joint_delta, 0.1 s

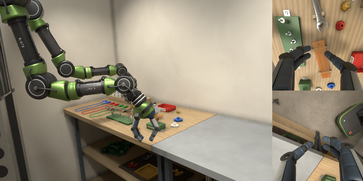R joints 18 5 89 -11 -54 -163, 532 -381 111, 0 0 -100, -85 52 0, 26, tips 0 -22 145, 12 21 147, -12 21 147. L joints 3 16 74 -15 -51 -157, 626 274 106, 0 0 -100, 93 36 0, 36, tips 0 27 146, 12 -26 147, -12 -26 147. Torso joints 841. Base. Camera 307 -1242 498, 22 95 -20, 97 -24 -8

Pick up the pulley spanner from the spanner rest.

R500501499500500500499t500500500i500500500m500500500 L500500500500500500501t500500500i500500500m500500500 B515476555
